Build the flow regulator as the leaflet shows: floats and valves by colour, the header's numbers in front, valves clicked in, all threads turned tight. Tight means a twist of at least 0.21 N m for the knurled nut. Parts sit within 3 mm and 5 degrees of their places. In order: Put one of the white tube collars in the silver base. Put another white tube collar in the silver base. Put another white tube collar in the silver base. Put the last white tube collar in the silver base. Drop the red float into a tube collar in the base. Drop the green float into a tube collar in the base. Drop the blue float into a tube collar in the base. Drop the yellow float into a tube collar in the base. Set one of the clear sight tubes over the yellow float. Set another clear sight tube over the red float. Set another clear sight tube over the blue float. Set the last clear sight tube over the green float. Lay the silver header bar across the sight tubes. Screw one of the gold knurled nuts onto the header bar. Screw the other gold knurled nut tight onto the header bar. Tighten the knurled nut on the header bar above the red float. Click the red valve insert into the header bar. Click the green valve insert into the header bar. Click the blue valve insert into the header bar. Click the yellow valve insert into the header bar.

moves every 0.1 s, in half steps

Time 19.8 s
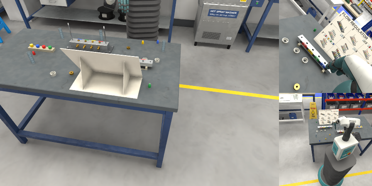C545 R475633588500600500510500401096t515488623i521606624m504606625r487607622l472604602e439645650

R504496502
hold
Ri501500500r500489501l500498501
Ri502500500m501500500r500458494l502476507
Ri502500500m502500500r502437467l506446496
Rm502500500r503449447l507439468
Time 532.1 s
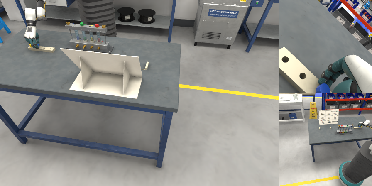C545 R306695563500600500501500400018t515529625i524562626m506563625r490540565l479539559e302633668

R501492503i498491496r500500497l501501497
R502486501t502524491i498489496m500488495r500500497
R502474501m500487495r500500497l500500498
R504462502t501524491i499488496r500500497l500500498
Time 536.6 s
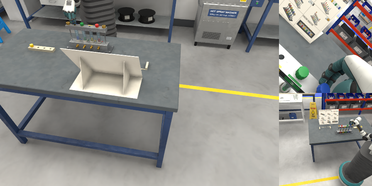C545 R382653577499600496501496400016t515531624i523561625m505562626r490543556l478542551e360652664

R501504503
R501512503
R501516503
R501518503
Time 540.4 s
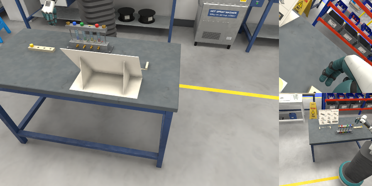C545 R348653572499600498486498401028t515525624i524568625m507568626r490540566l479539559e317640662

R404564484500516500500
R406572485500514500500
R406574488501514498500
R406570488501512498500
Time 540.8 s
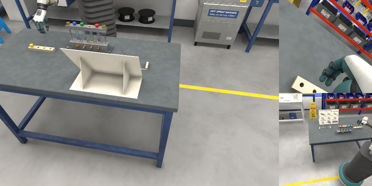C545 R326669569500600499475499403028t515525624i524568625m507568626r490540566l479539560e302632668

R404568488500512500500
R401564489500510500500
R398560490500510500500
R397552492500508500500
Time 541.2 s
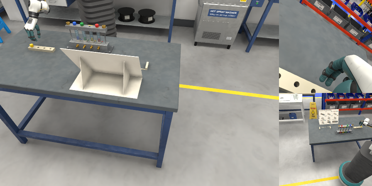C545 R306682566500600500469500405028t515525624i524568625m507568626r490540566l479539560e297628670

R409544496
R431532497499504502500
R460516499
R484506500
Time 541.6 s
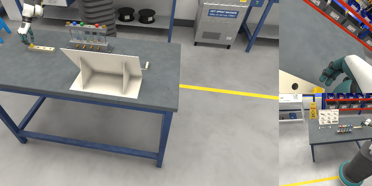C545 R294689566500600500467500406028t515525624i524568625m507568626r490540566l479539560e297628670

R496498503500500500500
hold
hold
R504508502
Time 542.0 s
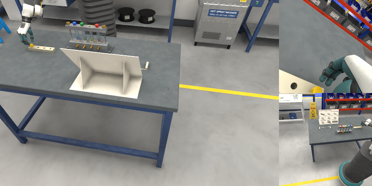C545 R293689566500600500467500406028t515525624i524568625m507568626r490540566l479539560e296627670

R504518502
R504524502
R504520502
R504516502
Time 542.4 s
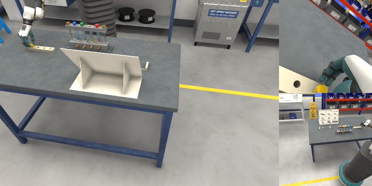C545 R294694566500600500467500406028t515525624i524568625m507568626r490540566l479539560e299631669

R504510502
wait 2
R501496503
Rt500505500i500495500m500494500
hold
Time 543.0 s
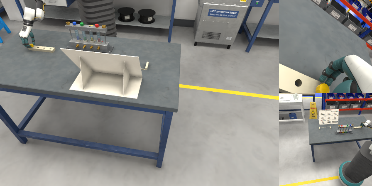C545 R294695566500600500467500406026t515526624i524567625m507567626r490540566l479539560e300632669

Rt500505500i500495500m500494500
Rt500499500i500495500m500499499
Ri499495500
Rt500507498i499498499m499495498
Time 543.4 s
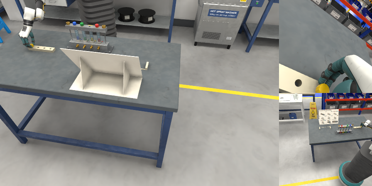C545 R294695566500600500467500406021t515527625i524562626m507563625r490540566l479539560e300632669

Rt502520495i498494498m499490497r500500498l500501498
Rt502521494i499494497r500500497l501500497
R502492501t502522493i499491497m500490496l501501497
R502486501t502522492i499490496m500489495r500500497l501501497
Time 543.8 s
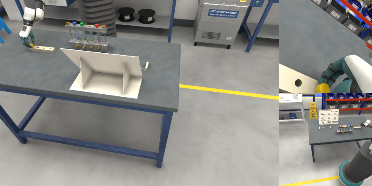C545 R294695566500600500467500406017t515530624i524562625m506562625r490540563l479539557e300632669

R502474501t502522492m499488494r500500497
R504460502l500500498
R503460504t502523492i498490497m499488495r500500497l500500498
Rt502525491i497489497m500487495l500500498
